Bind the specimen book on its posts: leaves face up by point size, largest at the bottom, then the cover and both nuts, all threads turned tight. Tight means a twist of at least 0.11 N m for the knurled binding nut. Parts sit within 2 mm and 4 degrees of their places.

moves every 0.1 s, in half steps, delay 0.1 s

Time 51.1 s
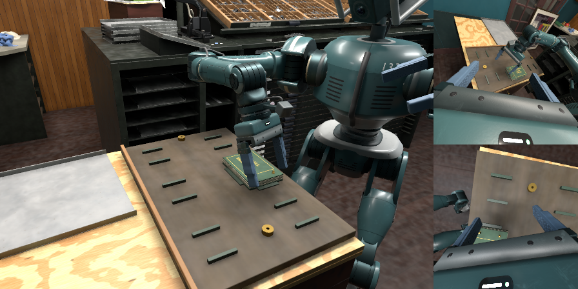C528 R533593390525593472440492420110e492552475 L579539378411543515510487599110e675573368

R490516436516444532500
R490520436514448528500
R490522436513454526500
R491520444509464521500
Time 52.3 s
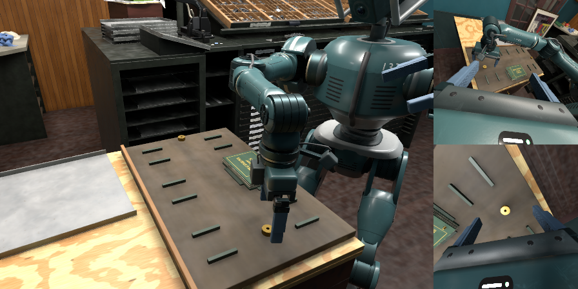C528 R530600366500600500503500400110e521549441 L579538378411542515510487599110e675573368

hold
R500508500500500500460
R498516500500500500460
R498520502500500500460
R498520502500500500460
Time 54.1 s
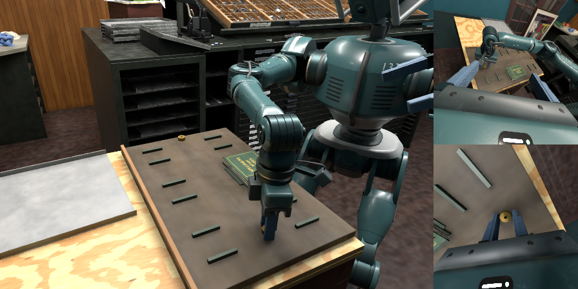C528 R529608366500600500502500400023e520553441 L579538378411543515510487599110e675573368

hold
hold
R500488500500496500493
R500468500500490500500
R503450508500472500500
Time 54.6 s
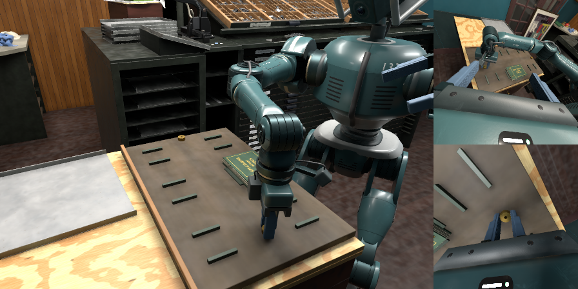C528 R529608366500600500504500400022e520553441 L579539377411543515510487599110e675573368

R509444525500444500504
R514456548500420500500
R517478567502404500500
R520496575502398500500
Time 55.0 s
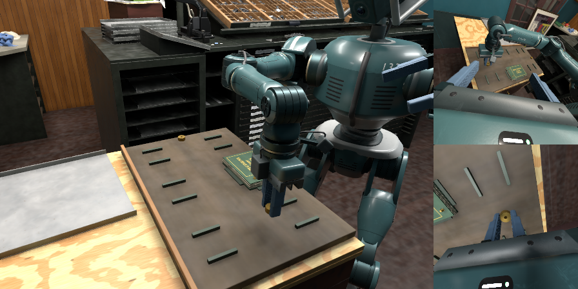C528 R531597372500600499542500409022e514548446 L579538378411542515510487599110e675573368

R522500578502398500500
R522502578502408500500
R522506578502422500500
R522510576502426500500
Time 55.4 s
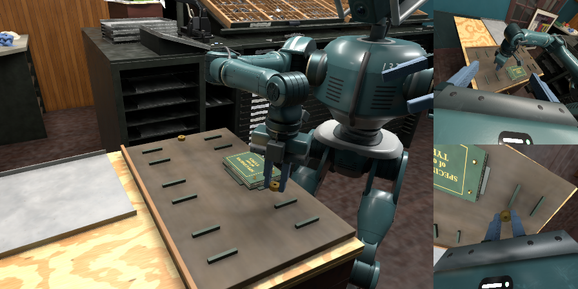C528 R535596389499600499593500463022e503548457 L579538378411542515510487599110e675573368

R523512574502418500500
R518514565502422500500
R514512548502440500500
R510508532502462498500
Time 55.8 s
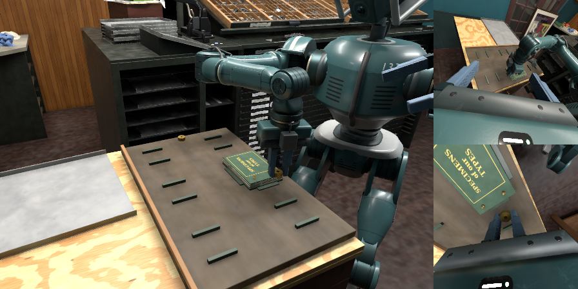C528 R540599405499600500598501521022e497550466 L579538378411542515510487599110e675573368

R506506519500480498500
R503504508500492500500
hold
hold
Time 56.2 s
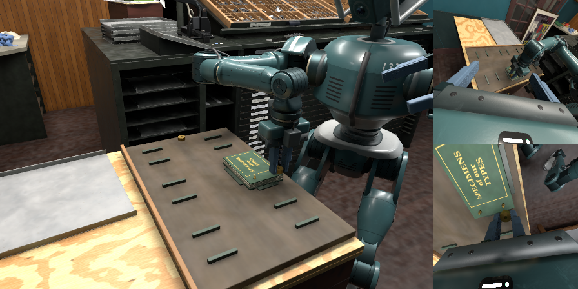C528 R541600410500600500592500540022e495551469 L579538378411543515510487599110e675573368

hold
hold
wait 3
R495500509
R489500519e489492523
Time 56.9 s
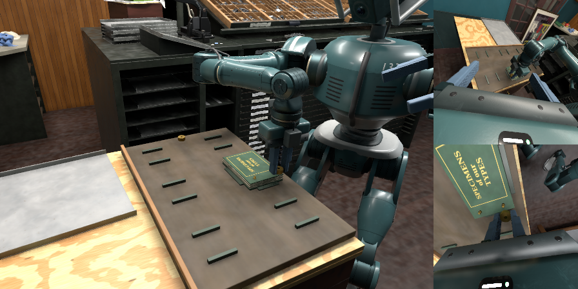C528 R541600410500600500592500539022e495551469 L579538378411543515510487599110e675573368

R489504519
R494506513
R497508508
R497508504
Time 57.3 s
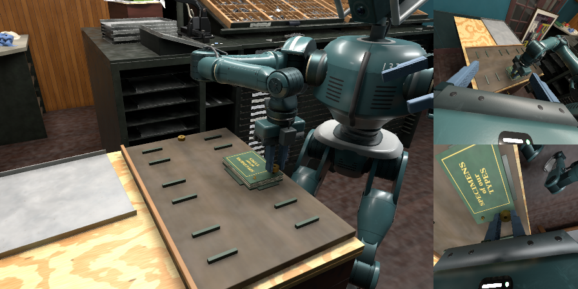C528 R539601413500600500592500539022e494551473 L579538378411542515510487599110e675573368

R498508500
R500508500500508500500
R500506500500546500500
R500502500500586500500
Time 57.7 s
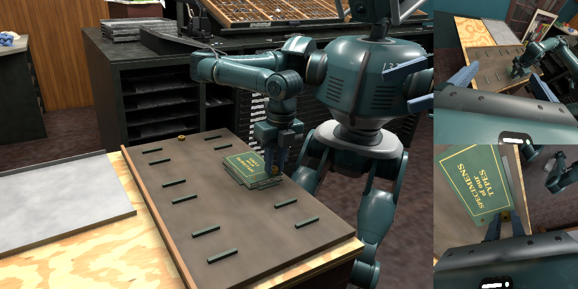C528 R539603413500600500593500537022e493552473 L579538378411542515510487599110e675573368

R500502500500602498500
R500502500500606498500
R500500500500608498500
R500500500500608500500e500488502
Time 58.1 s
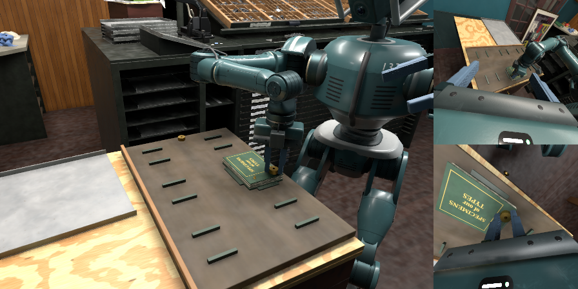C528 R539603413500600500594500467022e493552473 L579538378411542515510487599110e675573368

R500500500500608500500
R500500500500606498500
R500500500498606498500
R500500500498608500500
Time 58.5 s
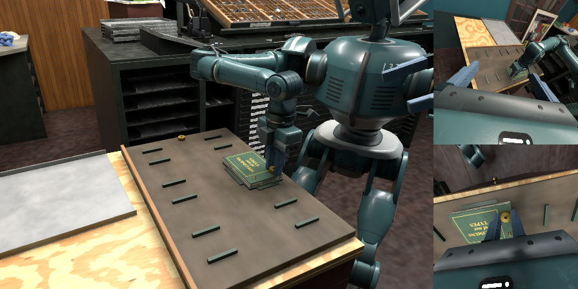C528 R539603414500600501540501408022e493550473 L579538378411543515510487599110e675573368

R500500500500608500500
R500500500500606500500e500488502
R500500500498606500500
R500500500498606500500
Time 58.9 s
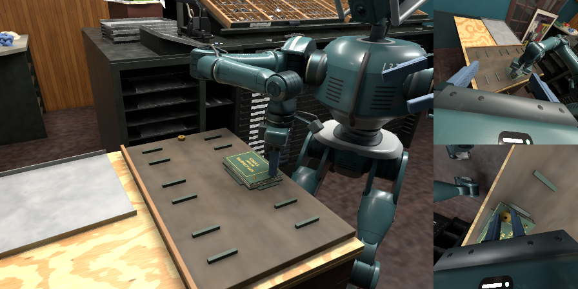C528 R539603414500600500460500408022e494549473 L579538378411543515510487599110e675573368

R500500500500608498500
R500500500500608498500
R500500500500608500500
R500500500500606500500e502490498
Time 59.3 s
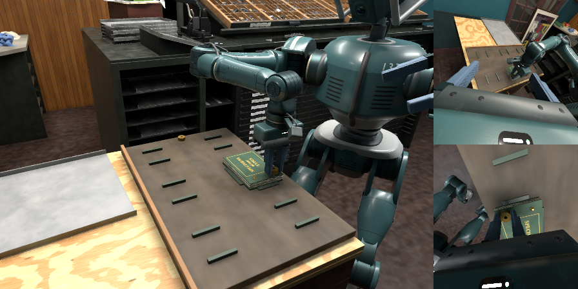C528 R539603414500600500406500466022e493548474 L579538378411542515510487599110e675573368

R500500500500606498500
R500500500500608498500
R500500500500608500500
R500500500500606500500e502486500
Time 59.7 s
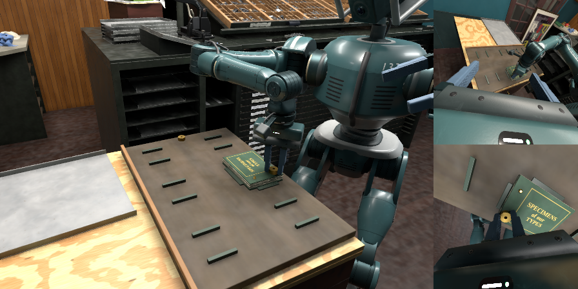C528 R539603414500600500411500546022e494547474 L579538378411542515510487599110e675573368

R500500500498608500500
R500500500500608500500
R500500500500608498500
R500500500498606498500
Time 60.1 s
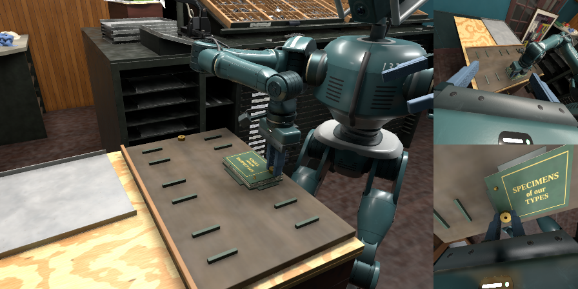C528 R539603414500600500473500596022e494545474 L579538378411542515510487599110e675573368

R500500500500606500500
R500500500500600500500e502486500
R500498500500562500500
R500498500500522500500
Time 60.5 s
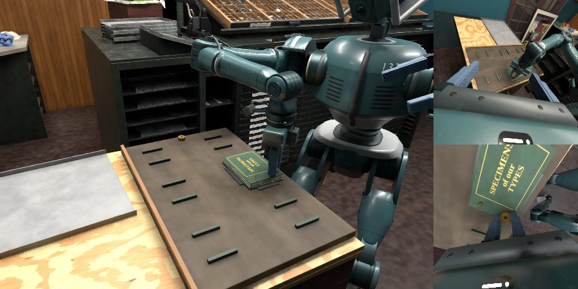C528 R539603414500600500550500587022e494543474 L579538378411543515510487599110e675573368

hold
hold
R500500500500450500510
R500500500500400500500
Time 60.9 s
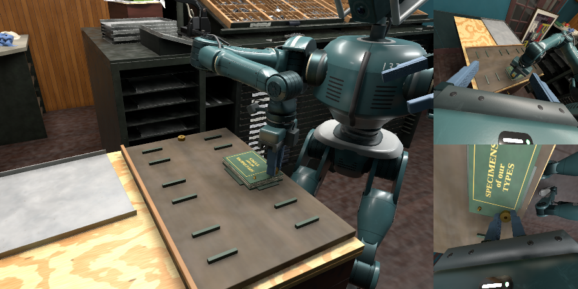C528 R539603414500600500558500582022e494542474 L579539378411543515510487599110e675573368

R500500500500384500500
R498500500500384502500
R500500500500384502500
R500500500500382502500e500502500
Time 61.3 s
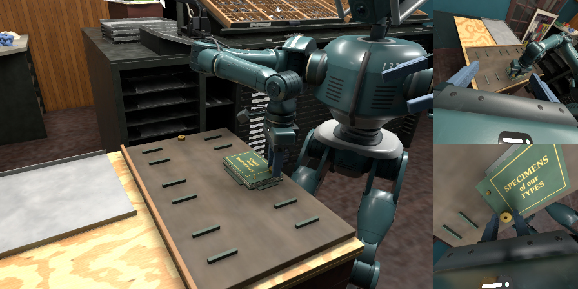C528 R539603413500600500480500598032e494545474 L579538378411543515510487599110e675573368

R500500500500382502500
R500500500500382500500
R500500500502384500500
R500500500500384502500
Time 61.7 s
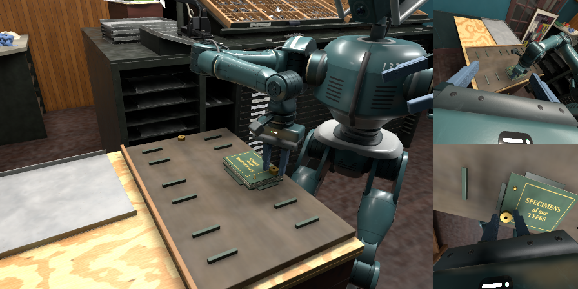C528 R539603413500600500411500545032e494546474 L579538378411543515510487599110e675573368

R500500500500384502500
R500500500500382502500e500500500
R500502500500382500500
R500500500500384500500
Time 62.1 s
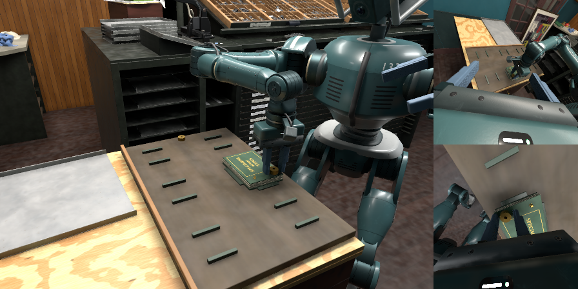C528 R539603413500600500409500459032e494548473 L579538378411543515510487599110e675573368

R500500500500384500500
R500500500500382502500
R500500500500382502500
R500500500502382502500e500502498
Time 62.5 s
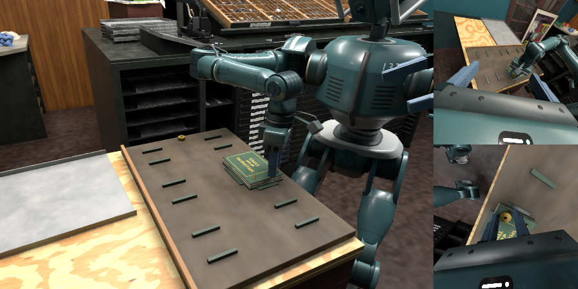C528 R539603413500600500474500403032e493550474 L579538378411543515510487599110e675573368

R500500500502384500500
R500500500500384500500
R500500500500382500500
R500500500500382502500e500500500
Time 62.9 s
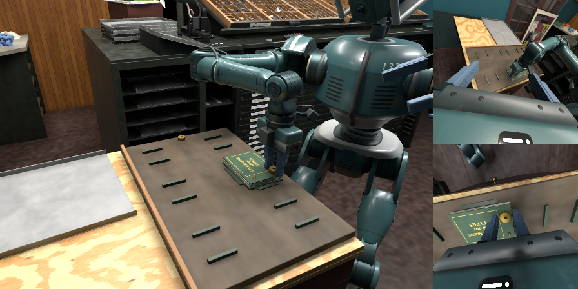C528 R539603413500600500559500419032e493551473 L579538378411542515510487599110e675573368

R500500500500382502500
R500500500500382500500
R500500500500384500500
R500500500500392502500
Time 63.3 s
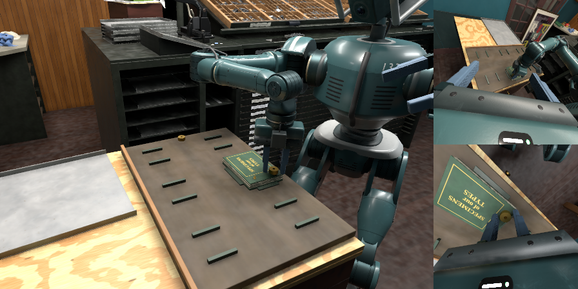C528 R539603413500600500600500496032e493552473 L579538378411543515510487599110e675573368

R500500500500432502500
hold
R500500500500496500500
hold
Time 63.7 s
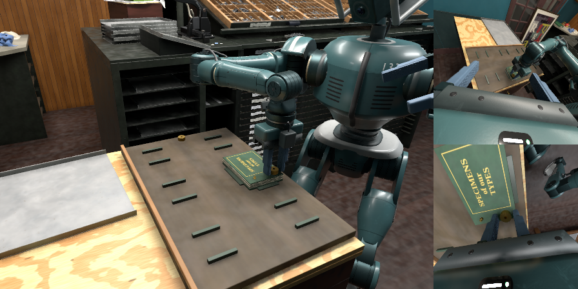C528 R539603413500600500588500547032e493553473 L579538378411543515510487599110e675573368

hold
R500502500500550500486e500494500
R500502500500600498500
R500500500500616498500
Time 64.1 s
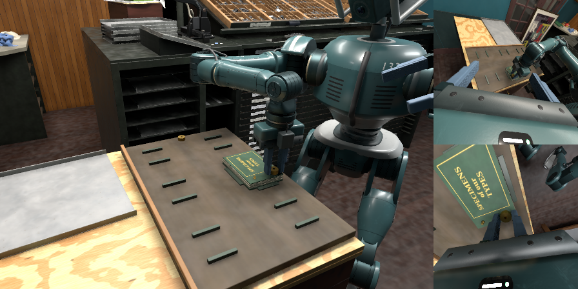C528 R539603413500600500597500523022e493552473 L579538378411543515510487599110e675573368

R500500500500618498492e500492502
R500500500500618500500
R500500500500618500500
R500500500500618498504
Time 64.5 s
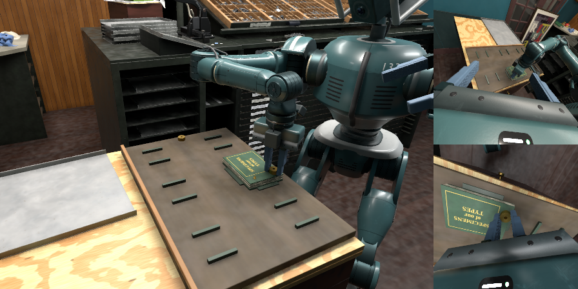C528 R539603413499600500578501438022e493551473 L579539378411543515510487599110e675573368

R500500500498616498500
R500500500498618500500e500492502
R500500500500618500500
R500500500500618498500
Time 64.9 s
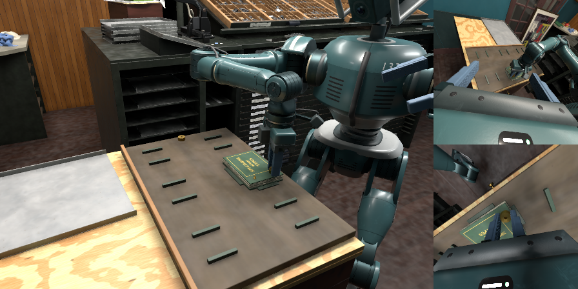C528 R539603414500600500501500400022e493550473 L579538378411543515510487599110e675573368

R500500500498618498500e499490504
R500500500500616500500
R500500500500616500500
R500500500500618500500
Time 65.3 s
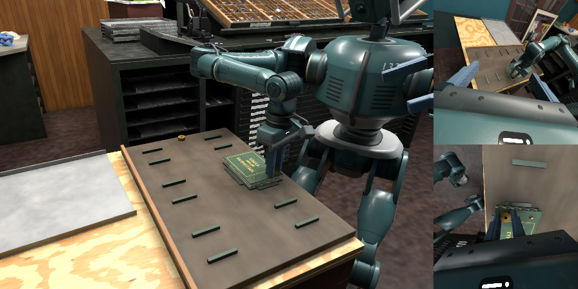C528 R539603414500600500423500437022e494548474 L579538378411543515510487599110e675573368

R500500500500618500500
R500500500500616498500e499488504
R500500500498618498500
R500500500500618500500
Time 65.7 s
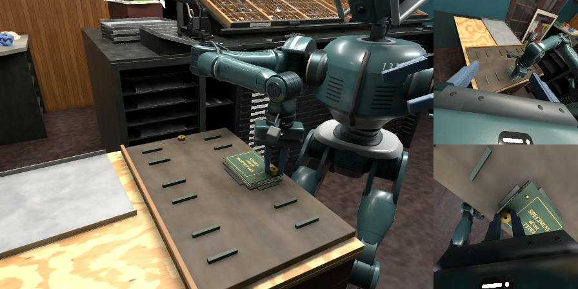C528 R539603414500600500402500521022e494547474 L579538378411542515510487599110e675573368

R500500500500616500500
R500500500500616500500
R500500500500618498500
R500500500498618498500e499490504
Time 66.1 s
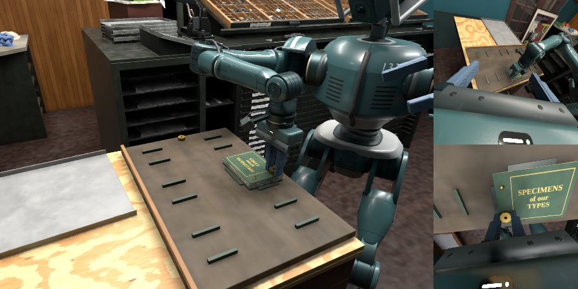C528 R539603414500600500455500589022e494546474 L579538378411542515510487599110e675573368

R500500500500618500500
R500500500500618500500
R500500500500610500500
R500500500500568500500
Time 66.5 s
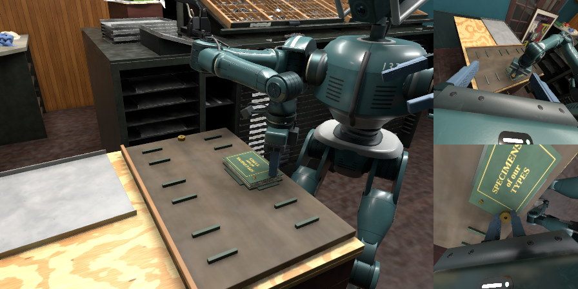C528 R539603414500600500541500591022e494544474 L579538378411542515510487599110e675573368

hold
hold
hold
R500500500500450500510
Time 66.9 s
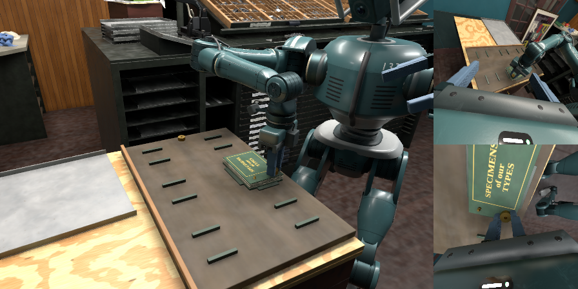C528 R539603413500600500558500581022e494544474 L579538378411543515510487599110e675573368

R500500500500400500500e500502500
R500500500500384500500
R500500500500384500500
R500500500500384502500
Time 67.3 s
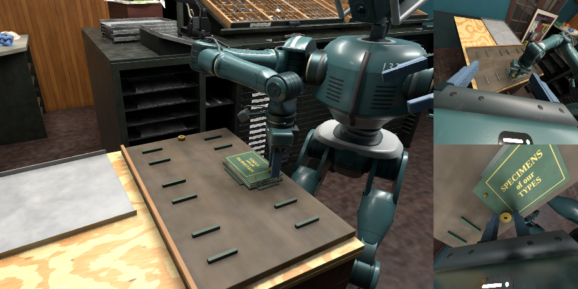C528 R539603414500600500492500600032e494544474 L579538378411543515510487599110e675573368

R500500500500382502500
R500500500500382500500
R498500500500382500500e500504500
R498500500500382502500
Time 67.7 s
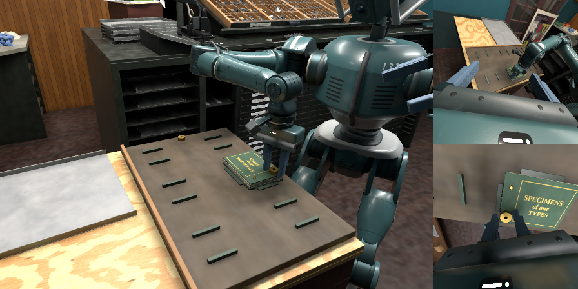C528 R539603413500600500417500556032e494547474 L579538378411543515510487599110e675573368

R500500500500384502500
R502500500500384500500
R500500500500382500500
R500502500500382502500e500500500
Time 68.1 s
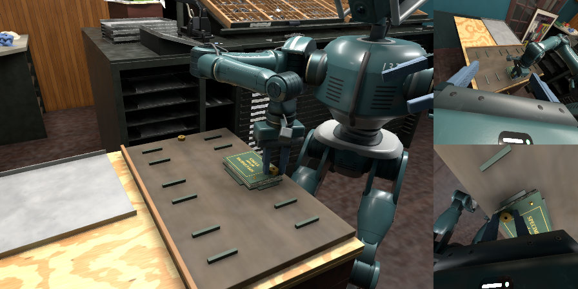C528 R539603413500600500404500470032e494548473 L579538378411543515510487599110e675573368

R500500500500384502500
R500498500500384500500
R500500500502382500500
R500500500500382502500
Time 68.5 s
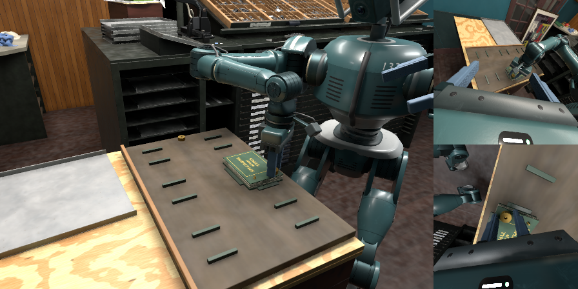C528 R539603413500600500463500407032e493549474 L579538378411542515510487599110e675573368

R500502500500382502500
R500500500500384500500
R500500500502384500500e500498500
R500500502500382502500
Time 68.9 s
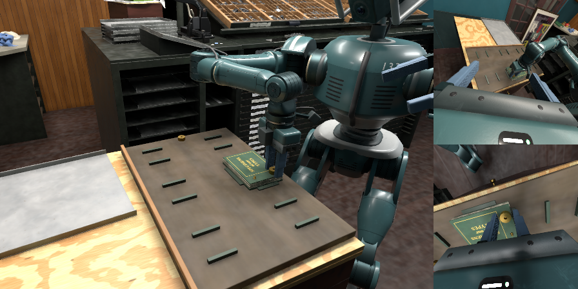C528 R539603413500600500549500413032e493551473 L579538378411543515510487599110e675573368

R500500500500382502500
R498500500500384500500
R500500500500384500500
R500500500500382502500
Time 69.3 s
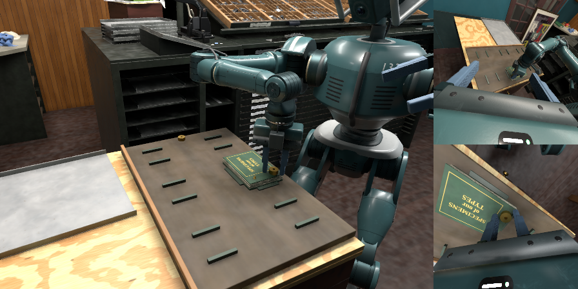C528 R539603414500600500599500484032e493552474 L579538377411543515510487599110e675573368

R500500500500390502500e500498500
R500500500502432500500
R500500500500476500500
hold
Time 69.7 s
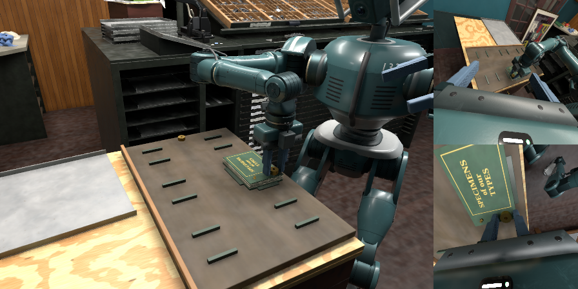C528 R539603414500600500589500547032e493552473 L579538378411542515510487599110e675573368

hold
R500500500500550500486
R500500500500600500500
R500498500500616500500
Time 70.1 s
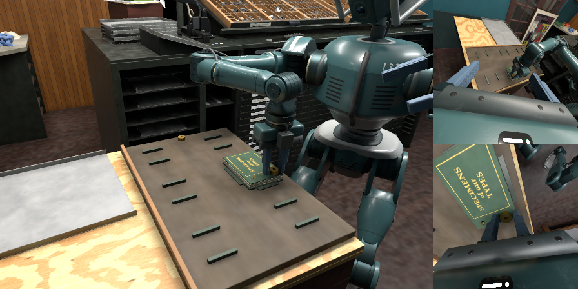C528 R539603414500600500597500523032e493552473 L579538378411543515510487599110e675573368

R500500500500618498500
R500500500500618498500e500488502
R500500500500618498500
R500500500500618500494
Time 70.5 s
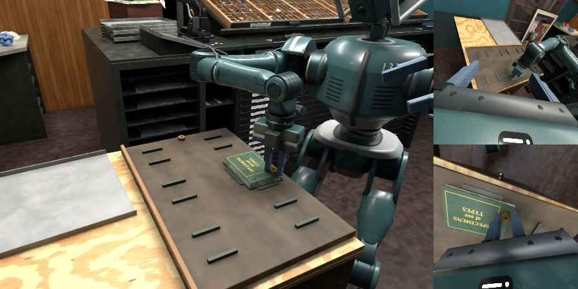C528 R539603414500600500578500438021e493551473 L579538378411542515510487599110e675573368

R500500500500616500500
R500500500500618500500
R500500500500618498500
R500500500498616498500e499488504
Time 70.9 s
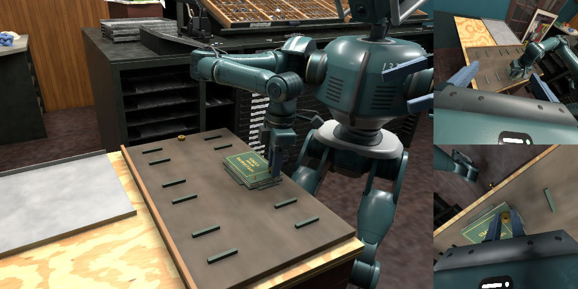C528 R539603413500600500500500400021e494550473 L579538378411542515510487599110e675573368

R500500500498618500500
R500500500500618500500
R500500500500618500500
R500500500500618500500
